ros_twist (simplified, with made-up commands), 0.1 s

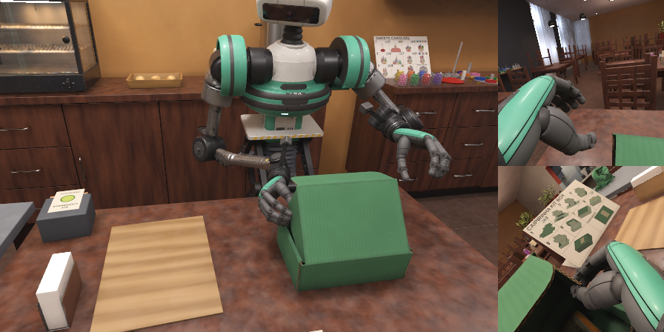R 520 -122 892, 92 33 -19, 34 -94 2, 0, tips 15 37 124, 20 52 125, 4 52 125, -12 52 121, -28 50 109. L 548 172 992, 68 -26 -68, -71 -46 -54, 49, tips 15 -15 124, 21 -79 125, 4 -79 125, -13 -80 121, -27 -82 109. Base. Camera 1144 -342 1331, -88 17 -44, 18 98 2

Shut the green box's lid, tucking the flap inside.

right_twist: {linear: {x: 0.000, y: 0.000, z: 0.000}, angular: {x: 0.00, y: 0.00, z: 0.00}}
right_gripper: {position: 0.000}
right_thumb: {thumb_x: 0.000, thumb_y: 0.000, thumb_z: 0.000}
right_index: {index_x: 0.000, index_y: 0.000, index_z: 0.000}
right_middle: {middle_x: 0.000, middle_y: 0.000, middle_z: 0.000}
right_ring: {ring_x: 0.000, ring_y: 0.000, ring_z: 0.000}
right_little: {little_x: 0.000, little_y: 0.000, little_z: 0.000}
left_twist: {linear: {x: -0.017, y: -0.183, z: 0.030}, angular: {x: 0.58, y: 0.86, z: -0.36}}
left_gripper: {position: 0.049}
left_thumb: {thumb_x: 0.000, thumb_y: 0.000, thumb_z: 0.000}
left_index: {index_x: 0.000, index_y: 0.000, index_z: 0.000}
left_middle: {middle_x: 0.000, middle_y: 0.000, middle_z: 0.000}
left_ring: {ring_x: 0.000, ring_y: 0.000, ring_z: 0.000}
left_little: {little_x: 0.000, little_y: 0.000, little_z: 0.000}
cmd_vel: {linear: {x: 0.000, y: 0.000}, angular: {z: 0.00}}
